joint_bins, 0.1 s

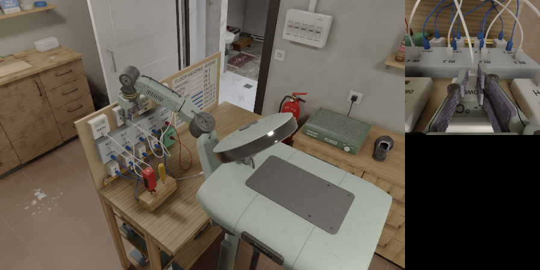R joints 41 121 -72 60 104 -106 26, 823 -46 1151, 25 1 -97, -2 100 0, 18. Torso joints 593. Base. Camera -141 588 1919, 50 -61 -62, -77 -63 1

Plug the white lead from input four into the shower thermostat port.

128 128 128 128 128 128 128 58 128 128 128 128
